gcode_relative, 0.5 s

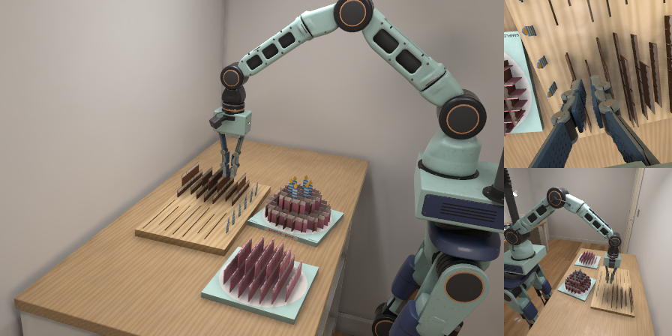R 617 0 114, 1 -1 -100, 100 -3 1, 10. Base. Camera 212 1281 669, 24 -90 -37, -96 -28 6

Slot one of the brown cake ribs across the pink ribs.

G91 G1 X0.1 Y4.1 Z-7.9
